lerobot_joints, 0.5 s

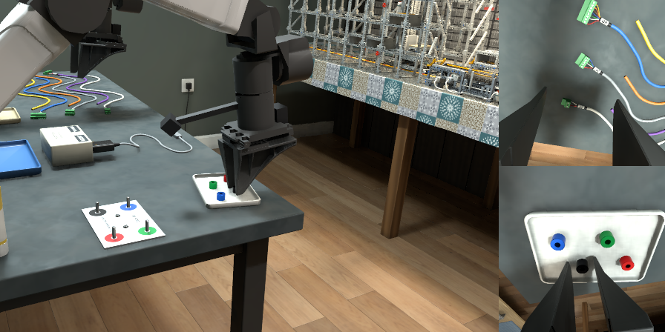R joints 4 46 63 63 91 6, 508 -267 18, 13 -1 -99, 4 100 0, 26. L joints 0 31 71 84 88 -1, 397 292 102, -10 -4 -99, 1 100 -4, 75. Camera 145 -902 325, 49 80 -35, 86 -50 5
{"right_j1.pos": 4.0, "right_j2.pos": 45.8, "right_j3.pos": 63.2, "right_j4.pos": 63.4, "right_j5.pos": 91.1, "right_j6.pos": 6.4, "right_grip.pos": 35, "left_j1.pos": 0.3, "left_j2.pos": 30.5, "left_j3.pos": 71.4, "left_j4.pos": 84.0, "left_j5.pos": 87.9, "left_j6.pos": -0.6, "left_grip.pos": 100}

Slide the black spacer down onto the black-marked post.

{"right_j1.pos": 4.1, "right_j2.pos": 44.7, "right_j3.pos": 64.7, "right_j4.pos": 63.4, "right_j5.pos": 91.1, "right_j6.pos": 6.6, "right_grip.pos": 2, "left_j1.pos": 0.3, "left_j2.pos": 30.5, "left_j3.pos": 71.4, "left_j4.pos": 84.0, "left_j5.pos": 87.9, "left_j6.pos": -0.6, "left_grip.pos": 100}
